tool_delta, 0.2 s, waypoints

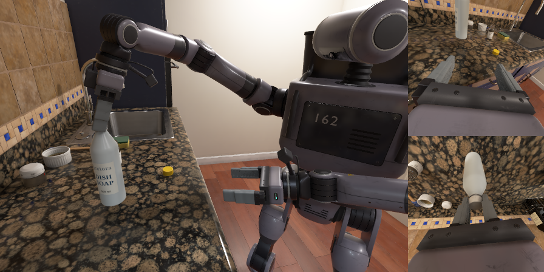R -241 170 462, -30 94 -15, 43 0 -90, 30. L 83 324 451, -93 21 29, 30 1 95, 94. Camera 425, 1 39 92, 100 -3 0

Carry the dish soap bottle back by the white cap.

R483493520499499499470 L500500500
